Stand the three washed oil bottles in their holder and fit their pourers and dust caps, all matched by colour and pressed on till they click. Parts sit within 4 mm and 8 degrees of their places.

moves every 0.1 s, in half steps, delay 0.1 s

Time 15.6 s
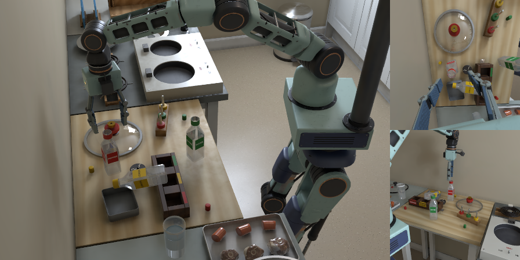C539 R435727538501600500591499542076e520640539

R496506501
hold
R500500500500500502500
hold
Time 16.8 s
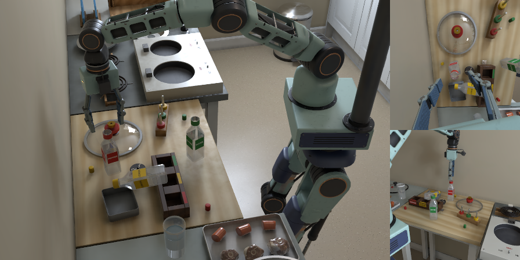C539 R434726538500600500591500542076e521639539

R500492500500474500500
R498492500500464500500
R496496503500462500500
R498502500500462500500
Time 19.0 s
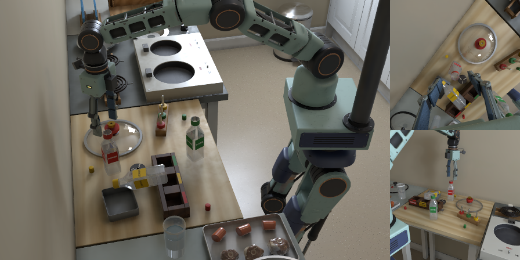C539 R433726538500600500539500592076e519639542

R500494500500502500500
R500494500500514500500
R500496500500528500500
R500494500500534500500
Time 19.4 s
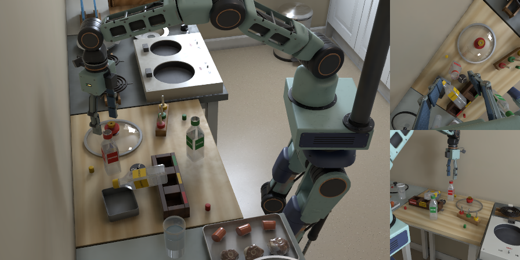C539 R434725538500600500546500589076e520639542

R500494500500534500500
R500496500500534500500
R500500500500534500500
R500504500500534498500
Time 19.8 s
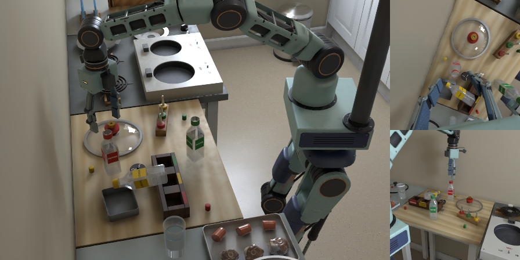C539 R434724538500600500568500574076e520638540

R500506500500534498500
R500506498500532500500
R502506498500532500500
R502506500500534500500
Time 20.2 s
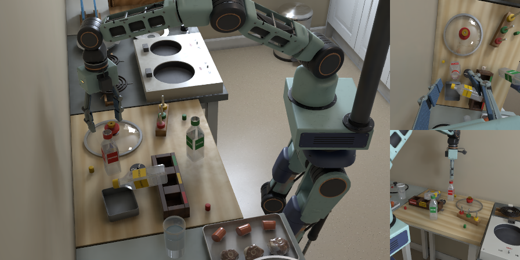C539 R434725538500600500584500554076e520639539

R500506502500534500500
R500506500500534500500
R500506500500534500500
R498506500500534500500
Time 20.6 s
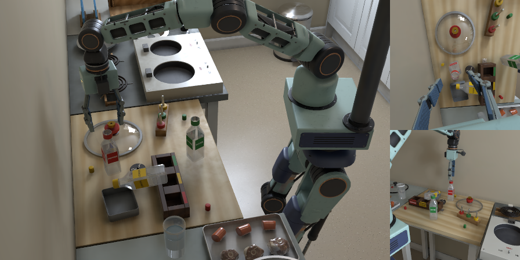C539 R434727538500600500595500530076e520640538

R500506498500532500500
R500506500500520500500
R500506500
hold
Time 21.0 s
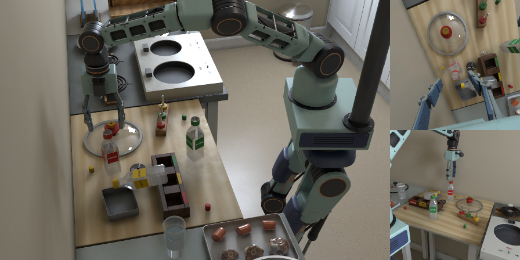C539 R434728538499600500599501512076e520641537

hold
hold
R500526502500490500500
R500554502500482500500
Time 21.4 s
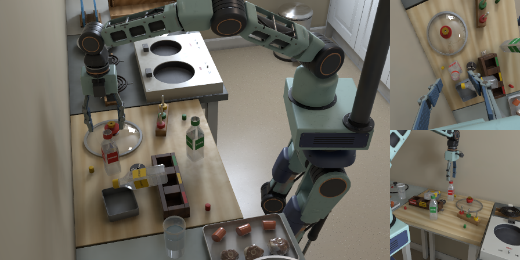C539 R434728538499600500599501513076e520641537

R498566502500480500500
R498562500500480500500
R502562500500480500500e487526494
R500562500500480500500e489526494
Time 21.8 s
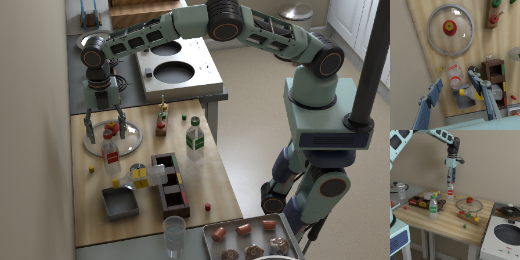C539 R434742538500600500596500528076e517646536

R500562498500480500500
R500558500500480502500
R500540500
R500516500
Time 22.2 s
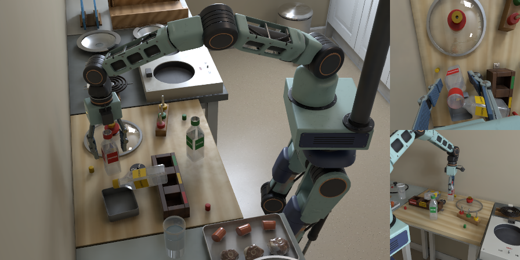C539 R434756538500600500591500542076e514651536

R500506500500500500500
hold
hold
R500498500
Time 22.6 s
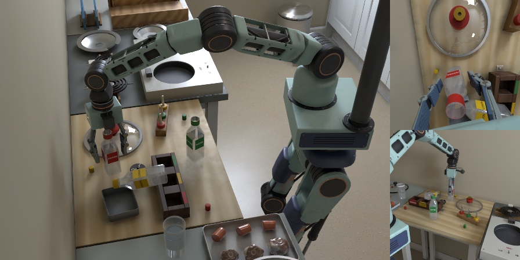C539 R434757538500600500591500542076e514652536

hold
hold
R500500500500500500460
R500500500500500500460
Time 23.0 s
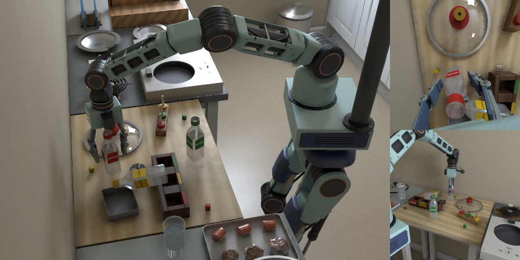C539 R434757538500600500591500542075e514652536

R500500500500500500460
R500500500500500500460
R500500500500500500460
R500500500500500500490
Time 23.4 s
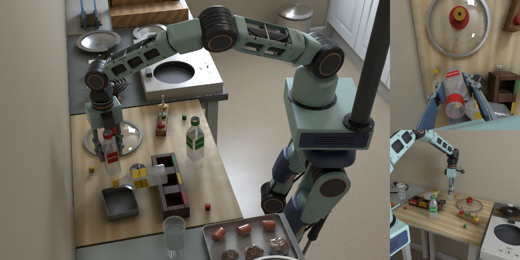C539 R434757538500600500591500542045e514652536

R500500500500500500490
R500500500500500500490
R500486498
R501464496
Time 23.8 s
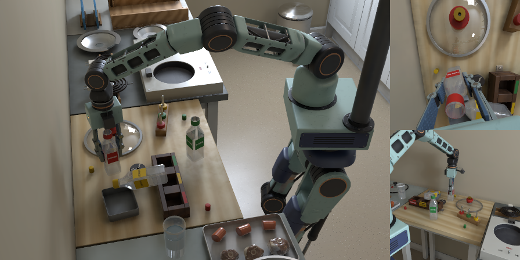C539 R434756538500600500591500542045e515651536

R504438485
R507420470500504500500
R512422447500506500500
R518442426500508498500
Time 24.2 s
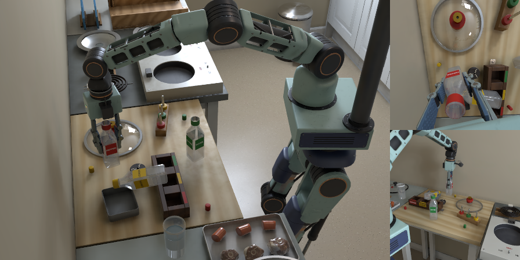C539 R435741531500600500592500539045e519644534

R524466411500508498500
R525484407500508500500
R535492405500506500500
R549496413500506498500
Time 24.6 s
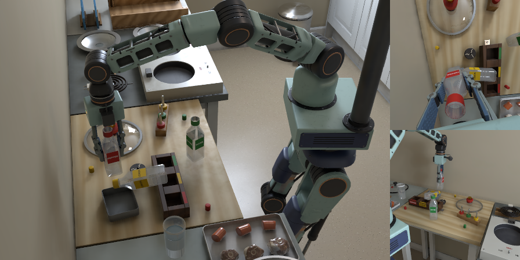C539 R441736511500600500594500534045e525642525

R565498429500508498500
R580496445498508500500e563456464
R594496465500506500500e571446472
R600496482500506500500
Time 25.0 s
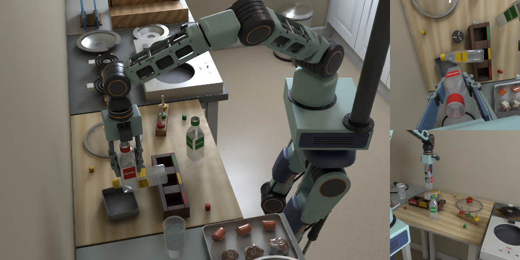C539 R458736498499600500596501529045e538633518

R600502494500508498500
R601508498502508498500
R587520498502508498500
R562532498502508498500
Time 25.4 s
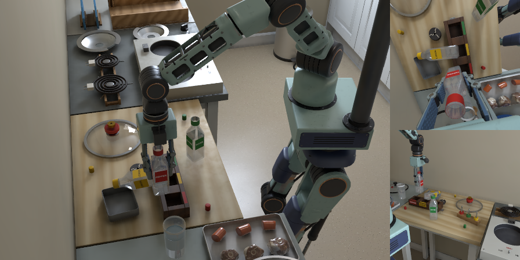C539 R479738497499600500597501523045e552623518

R536532500
R516520499500502498500
R504508499
R500504500
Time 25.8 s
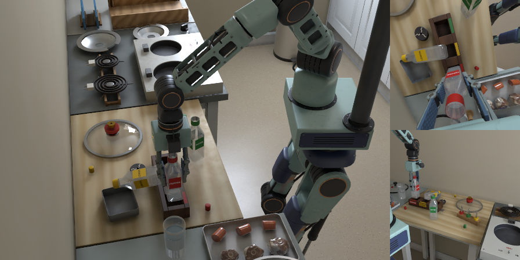C539 R484743497500600500598500521045e553623517

hold
hold
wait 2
R498500498498500500500
R498504498496500501500
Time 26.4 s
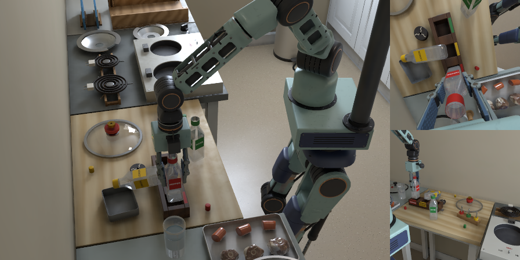C539 R484743497500600499598500521045e553623517

R498508500
R498508500
R500510500
R502510500
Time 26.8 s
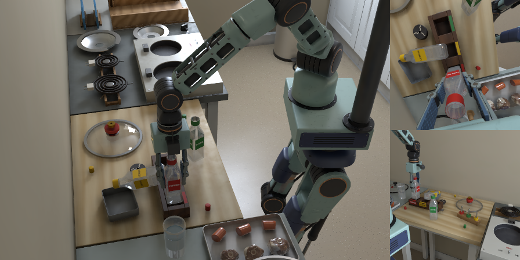C539 R483746497500600498598501521045e552623517

R502510500
R500510500
R500510500
R500510500
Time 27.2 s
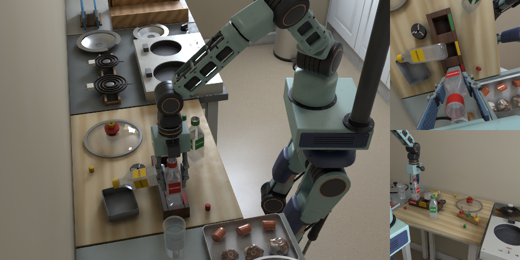C539 R483748497500600498598500521045e551624516

R500510500
R500510500
R500510500
R500510500
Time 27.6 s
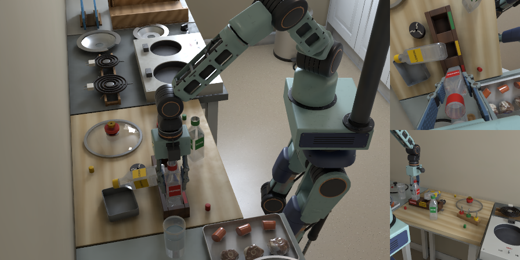C539 R483751497500600498598500521045e550626515

R498510500
R498510500
R500508500
R502510500
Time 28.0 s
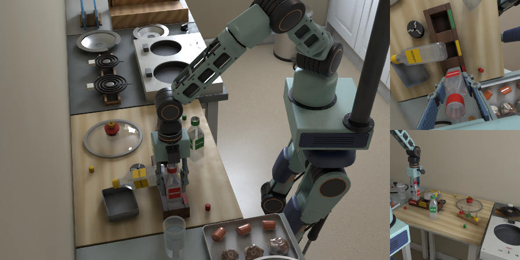C539 R483753497500600498598500521045e549627515

R502510500
R500498500
hold
hold
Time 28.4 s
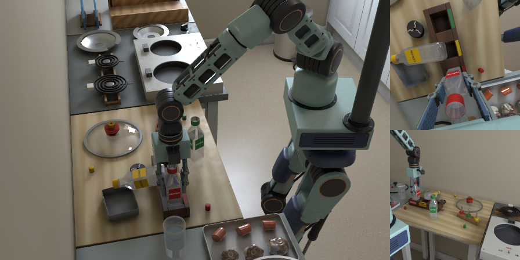C539 R483753497500600498598500521045e549627515

hold
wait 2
R500500500500500500530
hold
hold
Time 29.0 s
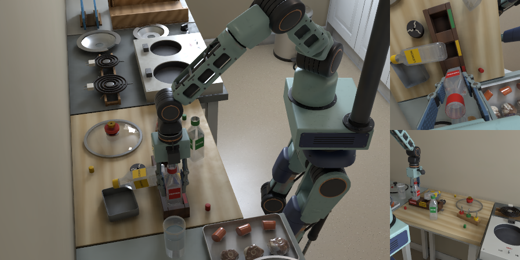C539 R483753497500600498598500521052e549627515

hold
hold
hold
R502498500
R502490500
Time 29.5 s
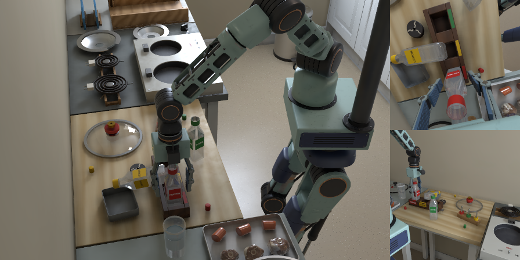C539 R483753497500600498598500521076e549627515

R500474500
R498442500
R500420500498498500500
R500426502496484501500
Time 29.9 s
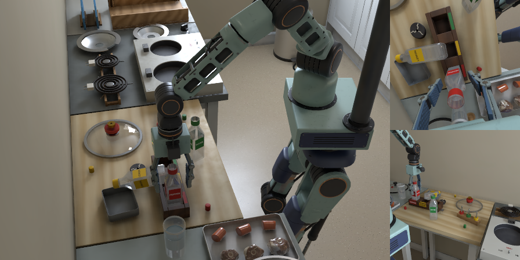C539 R483744497500600498598501521076e553621519

R500446500494470499500
R500454498491466495500
R500454500491466495500
R495452505491464495500
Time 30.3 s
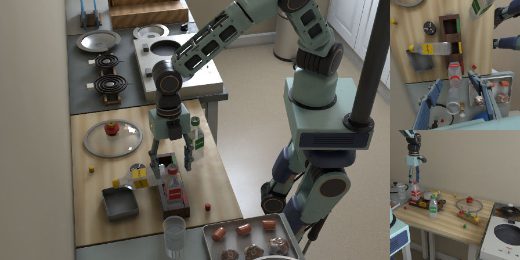C539 R483732497502600492591501541076e554616526

R487456508491464495500
R476468514491466493500
R467480522493466493500
R464496526493466493500
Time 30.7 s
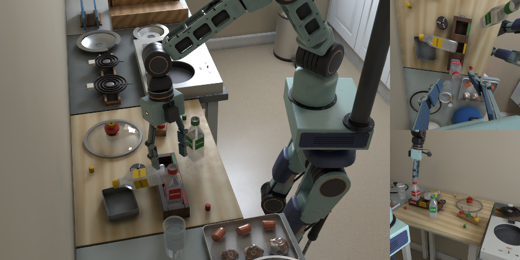C539 R480723499509599488577501564076e548617531

R462506526493466493500
R462510526493466493500
R462512526493464493500
R462512526495464493500
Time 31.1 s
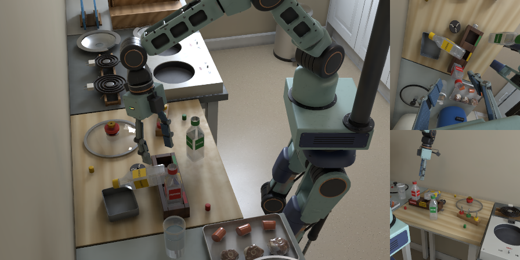C539 R472724505518597486558500582076e537624533

R461512524495466493500
R463516524494466491500
R465522524496466490500
R469530523497466492500
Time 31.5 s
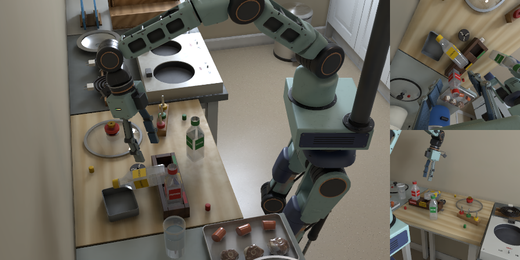C539 R463727511529595489534500594076e524636535

R477536518497466492500
R486542512499466492500
R491546506501466492500
R496546503501466492500
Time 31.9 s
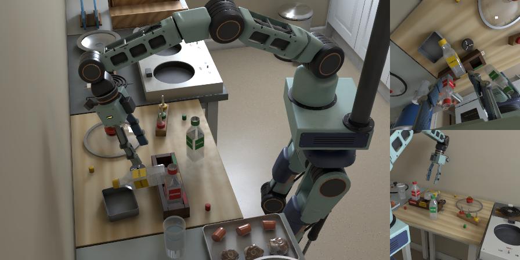C539 R459736514537593497508500600076e515651535

R500542502499470492500
R500530502499482494500
R500514500
hold
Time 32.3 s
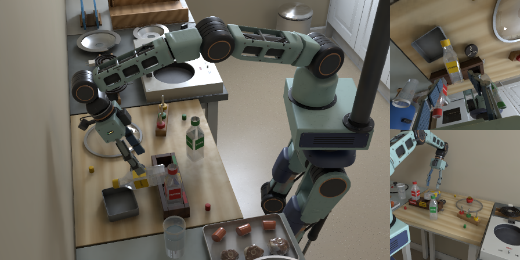C539 R459743514542591504490500600076e512659534

R500500500500500502500
hold
R500500500
R500504500
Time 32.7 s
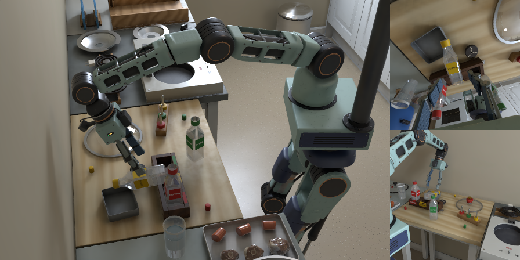C539 R459743514542591504490500599076e512659534

R500522498
R498540498
R498548498
R498546498
